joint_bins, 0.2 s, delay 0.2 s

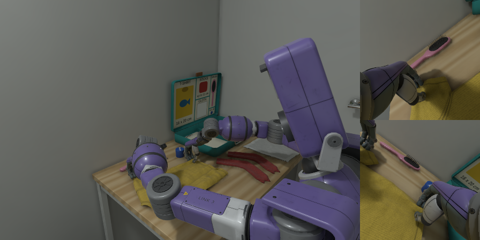R joints 124 31 -86 77 61 -65 48, 707 -124 15, 0 0 -100, 100 5 0, 17, tips 16 34 122, 21 65 124, 4 67 125, -12 66 122. L joints 120 21 -74 52 58 -64 33, 767 146 16, 1 -1 -100, -100 1 -1, 18, tips 15 -33 123, 21 -66 125, 4 -68 125, -12 -66 122. Torso joints 246. Base. Camera -17 592 581, 71 -63 -33, -67 -74 -2

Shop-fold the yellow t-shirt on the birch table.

128 130 128 132 127 127 130 0 128 128 128 128 126 128 128 126 128 128 126 128 127 131 128 134 127 127 131 0 128 128 128 128 129 128 129 130 128 128 130 128 128 128 128 128
